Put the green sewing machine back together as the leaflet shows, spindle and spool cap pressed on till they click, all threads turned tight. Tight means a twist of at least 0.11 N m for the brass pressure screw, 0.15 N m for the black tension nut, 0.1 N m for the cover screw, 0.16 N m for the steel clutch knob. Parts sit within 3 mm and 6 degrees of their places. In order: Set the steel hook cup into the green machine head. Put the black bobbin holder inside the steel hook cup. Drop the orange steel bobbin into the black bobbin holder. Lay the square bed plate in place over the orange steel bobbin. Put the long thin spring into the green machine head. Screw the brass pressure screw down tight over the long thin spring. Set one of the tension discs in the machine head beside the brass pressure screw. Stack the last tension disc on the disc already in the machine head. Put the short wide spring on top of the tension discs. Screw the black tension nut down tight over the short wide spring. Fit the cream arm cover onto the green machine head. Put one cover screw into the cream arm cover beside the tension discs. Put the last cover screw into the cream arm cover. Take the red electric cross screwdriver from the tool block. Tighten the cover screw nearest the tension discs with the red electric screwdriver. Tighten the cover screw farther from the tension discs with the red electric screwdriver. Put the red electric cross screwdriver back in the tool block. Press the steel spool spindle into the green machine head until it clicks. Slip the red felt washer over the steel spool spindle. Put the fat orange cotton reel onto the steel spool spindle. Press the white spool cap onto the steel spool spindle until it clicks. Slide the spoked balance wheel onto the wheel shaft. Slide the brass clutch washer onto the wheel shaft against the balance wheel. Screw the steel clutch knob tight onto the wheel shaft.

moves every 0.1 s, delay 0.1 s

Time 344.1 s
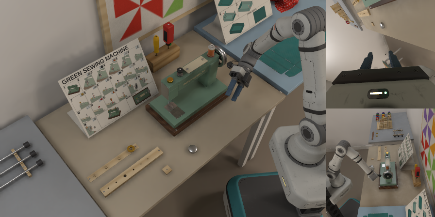C553 R575786477457547423561578514047e626682475

R445510462511503478500
R441511467512504479500
R439511471513506480500
R437512476514507481500
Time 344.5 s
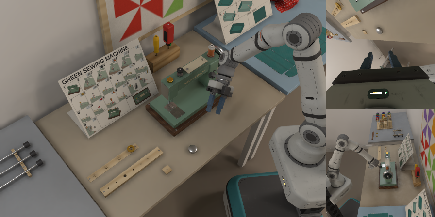C553 R554790461473569432582553522047e614679460

R435513480516508482500
R434515483516510484500
R433516486517511486500
R433517489517511488500
